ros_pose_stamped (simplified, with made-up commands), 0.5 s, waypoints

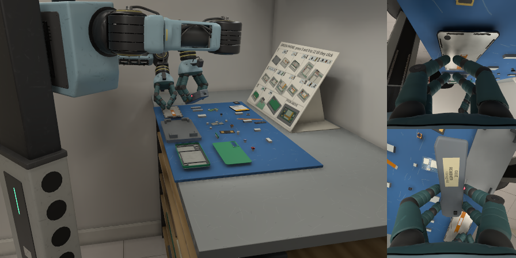R 453 -117 102, -10 -24 -97, -94 35 1, 32, tips 19 -24 131, 19 24 131, -19 26 131, -19 -25 130. L 471 41 44, -40 -50 -77, 77 -63 0, 3, tips 18 10 131, 19 -10 131, -19 -10 131, -19 10 131. Base. Camera -467 -881 401, 72 60 -33, 64 -77 -1
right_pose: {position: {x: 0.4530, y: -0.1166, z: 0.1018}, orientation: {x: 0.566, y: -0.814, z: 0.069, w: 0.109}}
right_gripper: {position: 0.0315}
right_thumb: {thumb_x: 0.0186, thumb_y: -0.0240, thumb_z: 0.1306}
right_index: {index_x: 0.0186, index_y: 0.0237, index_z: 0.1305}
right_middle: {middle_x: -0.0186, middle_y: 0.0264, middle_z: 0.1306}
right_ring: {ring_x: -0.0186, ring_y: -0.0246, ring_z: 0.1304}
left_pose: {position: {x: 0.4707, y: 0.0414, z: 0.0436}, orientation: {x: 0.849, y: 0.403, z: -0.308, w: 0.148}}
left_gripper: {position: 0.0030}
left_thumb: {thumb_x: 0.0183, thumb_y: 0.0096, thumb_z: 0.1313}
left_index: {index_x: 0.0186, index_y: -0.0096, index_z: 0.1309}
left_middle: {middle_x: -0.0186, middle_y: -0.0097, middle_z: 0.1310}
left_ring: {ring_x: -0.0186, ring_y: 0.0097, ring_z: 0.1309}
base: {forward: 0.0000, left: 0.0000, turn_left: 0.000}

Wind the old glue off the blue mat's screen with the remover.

right_pose: {position: {x: 0.4848, y: -0.0408, z: 0.0848}, orientation: {x: 0.566, y: -0.815, z: 0.071, w: 0.103}}
right_gripper: {position: 0.0168}
right_thumb: {thumb_x: 0.0186, thumb_y: -0.0059, thumb_z: 0.1252}
right_index: {index_x: 0.0186, index_y: -0.0092, index_z: 0.1146}
right_middle: {middle_x: -0.0186, middle_y: -0.0036, middle_z: 0.1196}
right_ring: {ring_x: -0.0186, ring_y: 0.0073, ring_z: 0.1154}
left_pose: {position: {x: 0.4696, y: 0.0423, z: 0.0390}, orientation: {x: 0.849, y: 0.403, z: -0.307, w: 0.148}}
left_gripper: {position: 0.0039}
left_thumb: {thumb_x: 0.0186, thumb_y: 0.0099, thumb_z: 0.1315}
left_index: {index_x: 0.0186, index_y: -0.0100, index_z: 0.1311}
left_middle: {middle_x: -0.0186, middle_y: -0.0100, middle_z: 0.1311}
left_ring: {ring_x: -0.0186, ring_y: 0.0101, ring_z: 0.1311}
base: {forward: 0.0001, left: 0.0001, turn_left: -0.001}
